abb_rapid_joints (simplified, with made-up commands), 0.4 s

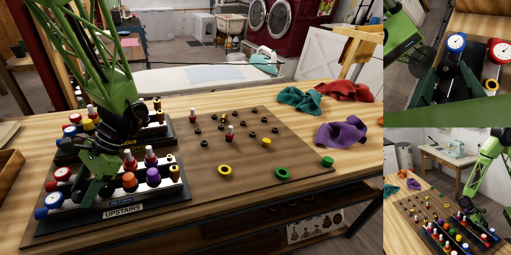R joints -16 27 131 31 59 17, 464 227 932, -60 28 -75, 43 90 0, 50. Torso joints 552. Base. Camera 272 -137 1367, 76 27 -59, 33 -94 0
MoveAbsJ [-16.1,27.5,131.0,30.8,59.3,16.5], v10, fine, tool0;
g_MoveTo 50.0;
Set_torso [551.8];
Set_base [0.0,0.0,0.0];

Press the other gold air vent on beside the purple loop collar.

MoveAbsJ [-15.7,24.0,128.4,28.7,64.4,19.6], v150, fine, tool0;
g_MoveTo 36.0;
Set_base [0.0,0.1,0.0];
